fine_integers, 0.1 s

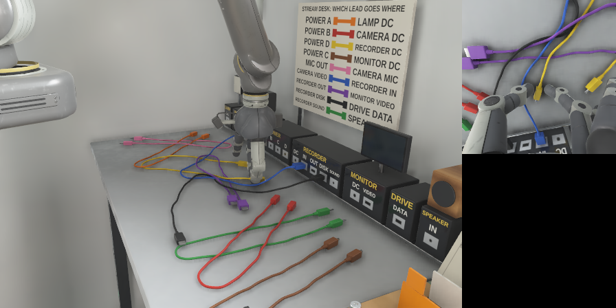R 539 -166 883, 1 1 -100, 58 81 2, 19, tips 0 -22 174, 30 124 157, 0 20 178, -30 122 159. Base. Camera -112 -824 1267, 62 71 -34, 75 -66 0
53868,-16646,88269,9539,29865,221,1912,0,-2206,17436,3034,12439,15730,0,2037,17759,-3035,12231,15917,0,0,0

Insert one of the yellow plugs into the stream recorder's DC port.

54238,-16949,88054,9505,29849,253,2353,0,-2400,17535,3034,12407,15790,0,1734,17668,-3034,12381,15767,6,0,3
